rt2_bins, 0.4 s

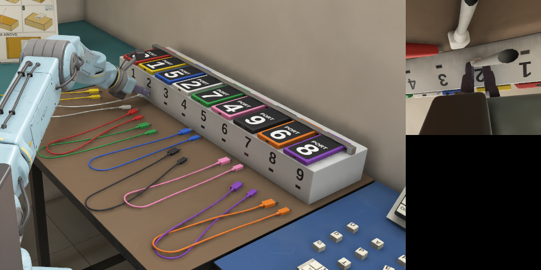R 857 -166 40, 51 -67 -53, 80 61 -1, 14. Base. Camera -579 -296 679, 88 -3 -47, 0 -100 6

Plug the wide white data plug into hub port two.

0 135 120 126 124 125 126 255 128 128 128
